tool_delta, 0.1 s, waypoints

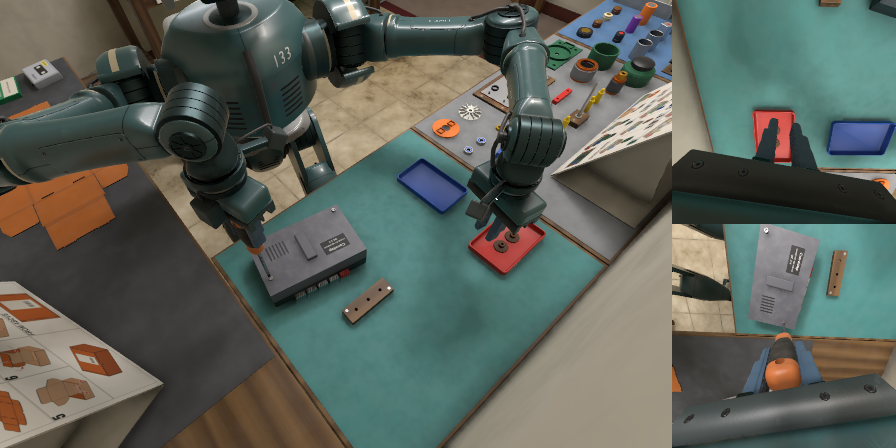R -155 457 300, 1 100 1, 82 0 -58, 31. L 239 565 365, 0 100 0, -47 0 88, 18. Base. Camera 676, -4 83 56, 100 5 0

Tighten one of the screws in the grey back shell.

R501502500502500395469 L501500500500499500500 B500500500
